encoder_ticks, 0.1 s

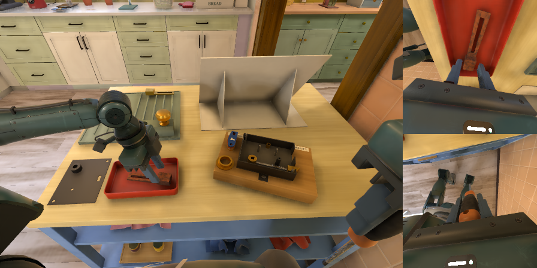R joints 122 41 -84 131 -53 94 -112, 258 -119 267, -1 -1 -100, 42 -91 0, 33. L joints 61 72 -70 124 84 -74 151, 370 248 46, 7 -25 -97, 98 21 2, 37. Torso joints 377. Base. Head 19 42. Camera 108 28 472, 70 25 -67, 33 -94 0
3431,2512,1097,3541,1440,3120,773,33,2737,2873,1247,3462,3009,1207,3769,37,377,0,0,2048,2270,2526

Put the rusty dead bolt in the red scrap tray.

3431,2513,1097,3540,1440,3120,773,0,2786,2844,1275,3465,3044,1128,3769,37,377,0,0,2048,2268,2525
